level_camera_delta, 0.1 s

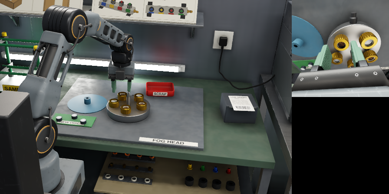R -79 607 1224, 0 100 0, 100 0 -5, 47. Base. Camera 698, 1 47 88, 100 -3 0

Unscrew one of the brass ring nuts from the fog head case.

R502500500500516500500
